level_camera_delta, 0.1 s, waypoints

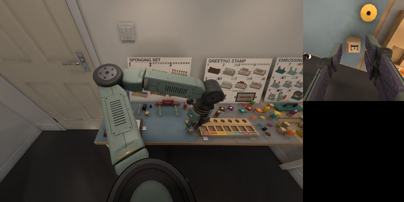R 215 485 279, 0 100 0, 94 0 35, 35. Base. Head 0 46. Camera 539, 0 72 70, 100 0 0

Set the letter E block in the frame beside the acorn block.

R500512500500500500500 B500500500 E499500
